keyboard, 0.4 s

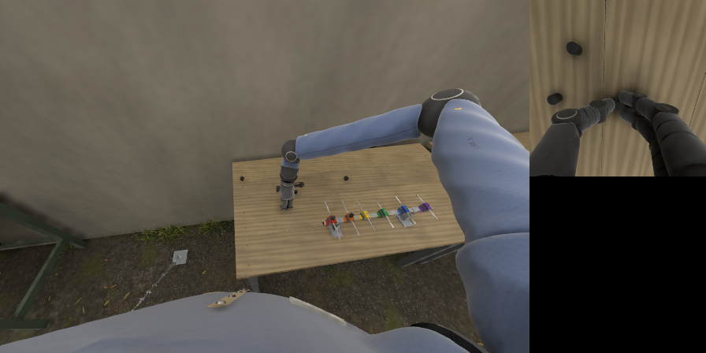R 101 812 494, 0 100 0, 15 0 -99, 7, tips 0 -16 177, 15 11 179, -15 15 179. Base. Camera 835, 0 77 64, 100 0 0

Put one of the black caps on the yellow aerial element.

> d1 r17 x7 thumb 0 9 -3 index 0 -3 -2 middle 0 -7 -2
